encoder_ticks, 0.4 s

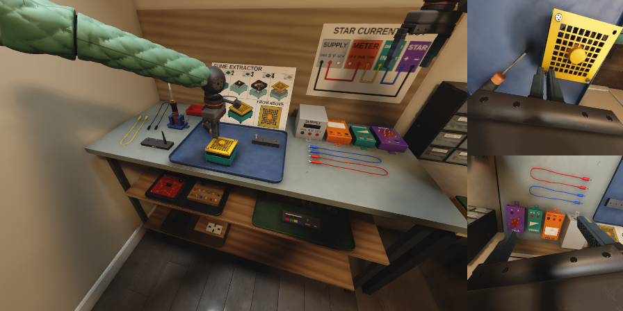R joints -14 122 23 96 121 -92 17, 672 -586 1146, 0 0 -100, 0 100 0, 110. L joints 120 20 -123 99 116 -66 128, 769 -8 880, 0 1 -100, -90 44 0, 7. Torso joints 490. Camera 147 -13 1261, 78 -8 -62, -11 -99 0
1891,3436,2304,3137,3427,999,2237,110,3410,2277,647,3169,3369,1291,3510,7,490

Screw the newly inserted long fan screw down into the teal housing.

1891,3437,2305,3135,3428,998,2236,110,3386,2290,680,3168,3342,1265,3253,0,488
